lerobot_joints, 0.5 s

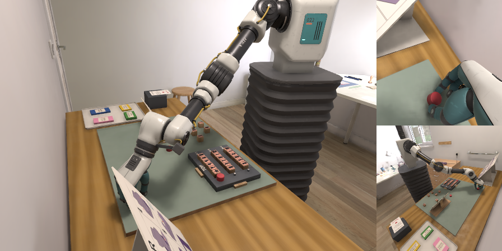R joints 33 38 37 21 -42 18, 480 -662 32, 0 0 -100, 74 -67 0, 12, tips 15 27 124, 15 64 126, 6 44 74, -10 40 66, -21 39 59. Torso joints 436. Base. Camera 1021 -572 534, -89 9 -44, 9 100 2
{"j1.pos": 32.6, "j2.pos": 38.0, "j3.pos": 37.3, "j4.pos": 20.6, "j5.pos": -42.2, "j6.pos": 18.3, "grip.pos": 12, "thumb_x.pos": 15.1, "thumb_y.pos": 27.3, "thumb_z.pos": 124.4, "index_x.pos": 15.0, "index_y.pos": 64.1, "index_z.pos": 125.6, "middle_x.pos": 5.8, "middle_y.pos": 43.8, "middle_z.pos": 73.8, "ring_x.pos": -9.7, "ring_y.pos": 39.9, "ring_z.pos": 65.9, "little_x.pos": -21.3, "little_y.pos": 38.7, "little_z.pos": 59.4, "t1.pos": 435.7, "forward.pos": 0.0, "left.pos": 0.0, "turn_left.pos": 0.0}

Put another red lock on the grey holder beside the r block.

{"j1.pos": 28.9, "j2.pos": 40.0, "j3.pos": 46.0, "j4.pos": 21.5, "j5.pos": -47.7, "j6.pos": 21.4, "grip.pos": 0, "thumb_x.pos": 16.1, "thumb_y.pos": 39.0, "thumb_z.pos": 121.3, "index_x.pos": 17.1, "index_y.pos": 51.0, "index_z.pos": 121.6, "middle_x.pos": 5.9, "middle_y.pos": 43.9, "middle_z.pos": 69.1, "ring_x.pos": -9.7, "ring_y.pos": 40.1, "ring_z.pos": 59.9, "little_x.pos": -20.1, "little_y.pos": 39.1, "little_z.pos": 54.6, "t1.pos": 435.7, "forward.pos": 0.0, "left.pos": 0.0, "turn_left.pos": 0.0}
